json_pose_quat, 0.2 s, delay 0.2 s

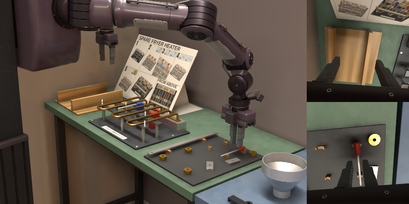R 492 -460 57, 1 0 -100, -17 -99 -1, 19. L 585 284 192, 0 0 -100, -17 -99 0, 70. Base. Camera -755 -1248 702, 69 65 -33, 68 -73 0
{"right": {"position": [0.492, -0.460, 0.057], "rotation": [0.003, -0.996, 0.085, -0.002], "gripper": 0.019}, "left": {"position": [0.585, 0.284, 0.192], "rotation": [0.000, -0.996, 0.085, 0.001], "gripper": 0.070}, "base": [0.000, 0.000, 0.000]}

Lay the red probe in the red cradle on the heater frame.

{"right": {"position": [0.492, -0.461, 0.033], "rotation": [0.002, -0.996, 0.085, -0.003]}}
